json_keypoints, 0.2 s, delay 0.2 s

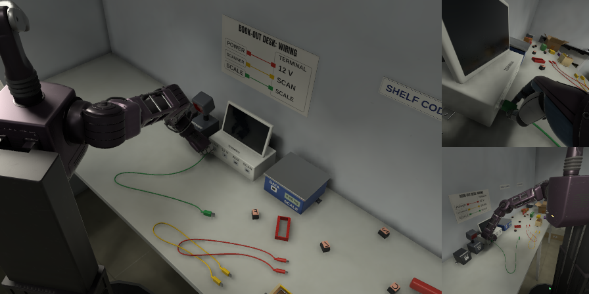R 516 -328 45, 30 -28 -91, -61 -79 4, 4, tips 12 28 104, 13 51 105, 6 38 53, -9 36 47, -18 35 43. Base. Camera -633 -558 1139, 73 12 -68, 17 -99 1
{"arm": {"points": [479.3, -294.7, 154.9, 522.8, -318.9, 45.0, 508.3, -337.5, 45.9], "thumb": [11.8, 28.3, 103.8], "index": [12.9, 51.1, 105.3], "middle": [5.9, 37.7, 52.6], "ring": [-8.8, 35.8, 47.2], "little": [-18.5, 35.3, 43.1]}, "base": [0.0, 0.0, 0.000]}

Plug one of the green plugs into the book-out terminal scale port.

{"arm": {"points": [487.0, -296.4, 155.5, 528.7, -323.4, 45.8, 516.0, -338.8, 46.6], "thumb": [17.8, 58.3, 88.1], "index": [20.0, 20.7, 88.2], "middle": [5.8, 37.8, 52.6], "ring": [-8.9, 35.9, 46.9], "little": [-18.1, 35.3, 43.2]}, "base": [-0.1, -0.1, 0.000]}
